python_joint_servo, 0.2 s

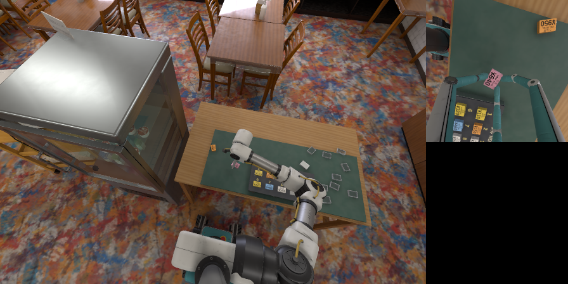R joints 58 27 -74 112 63 -101 94, 500 -29 82, 0 0 -100, 96 -27 0, 29, tips 0 -30 200, 13 8 200, -14 8 200. Torso joints 420. Base. Camera 49 9 1127, 47 11 -88, 23 -97 0
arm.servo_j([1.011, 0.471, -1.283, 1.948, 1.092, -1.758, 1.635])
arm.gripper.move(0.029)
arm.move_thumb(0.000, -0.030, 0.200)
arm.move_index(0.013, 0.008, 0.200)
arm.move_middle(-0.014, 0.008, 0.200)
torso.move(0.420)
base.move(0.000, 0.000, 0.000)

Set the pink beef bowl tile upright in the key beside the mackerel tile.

arm.servo_j([1.012, 0.483, -1.278, 1.960, 1.099, -1.763, 1.634])
arm.gripper.move(0.014)
arm.move_thumb(0.000, -0.021, 0.198)
arm.move_index(0.010, 0.002, 0.198)
arm.move_middle(-0.011, 0.002, 0.198)
